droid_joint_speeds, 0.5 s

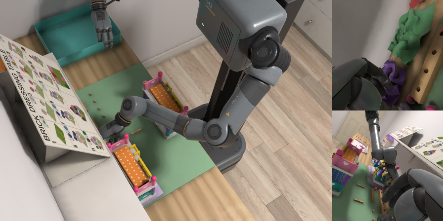R joints 67 103 -115 106 1 48 49, 427 -314 248, 10 32 -94, 27 90 34, 22, tips 17 28 123, 25 66 124, 6 66 124, -13 40 66. L joints 45 29 -79 83 3 -66 63, 607 58 101, 16 37 -91, -96 28 -6, 28, tips 17 -25 123, 26 -69 125, 6 -69 125, -13 -40 67. Torso joints 768. Base. Camera 763 646 1415, -29 -41 -86, -87 49 6

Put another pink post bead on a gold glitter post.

[0.00, 0.00, 0.00, 0.01, 0.00, 0.00, 0.00, 0.77, 0.000, 0.000, 0.000, 0.000, 0.000, 0.000, 0.000, 0.000, 0.000, 0.000, 0.000, 0.000, -0.04, -0.22, -0.07, -0.50, -0.10, 0.30, 0.09, 0.71, 0.000, 0.000, 0.000, 0.000, 0.000, 0.000, 0.000, 0.000, 0.000, 0.000, 0.000, 0.000, 0.000, 0.000, 0.000, 0.000]
